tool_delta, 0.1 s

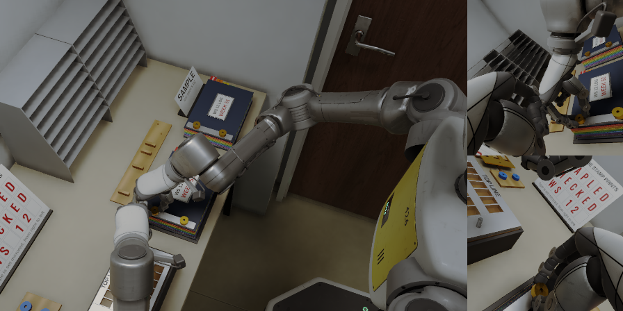R -119 1062 562, 1 100 0, -99 1 -16, 13, tips 16 36 134, 25 66 135, 7 64 135, -11 46 60. L -135 968 459, -5 96 26, 20 27 -94, 0, tips 25 -69 94, 24 -58 110, 6 -43 69, -11 -41 63. Base. Camera 1128, 6 82 57, 100 -8 0

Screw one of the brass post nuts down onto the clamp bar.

R502502499499500557487t501519494i498491497m500492497r500500500 L500500500t499501507i499508465m500500500r500500500 B500500500
